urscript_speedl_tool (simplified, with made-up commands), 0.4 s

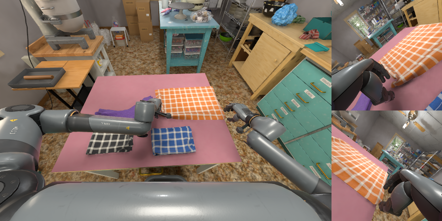R 358 527 351, -6 94 34, -7 -34 94, 34, tips 17 22 123, 26 72 124, 6 72 124, -15 72 121. L -45 518 358, 4 100 8, -8 8 -99, 34, tips 17 -22 124, 26 -72 125, 6 -72 124, -15 -72 121. Base. Head 0 54. Camera 695, 0 81 58, 100 0 0

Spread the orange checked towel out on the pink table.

right: speedl(in_tool([0.000, 0.052, -0.072, 0.44, -0.07, 0.03]), a=5)
right: rq_move(162)
right: set_thumb([0.000, 0.000, 0.000])
right: set_index([0.000, 0.000, 0.000])
right: set_middle([0.000, 0.000, 0.000])
right: set_ring([0.000, 0.000, 0.000])
left: speedl(in_tool([-0.011, -0.031, -0.071, -0.08, -0.08, -0.16]), a=5)
left: rq_move(162)
left: set_thumb([0.000, 0.000, 0.000])
left: set_index([0.000, 0.000, 0.000])
left: set_middle([0.000, 0.000, 0.000])
left: set_ring([0.000, 0.000, 0.000])
set_base([0.000, 0.000, 0.000])
set_head([0.00, 0.00])
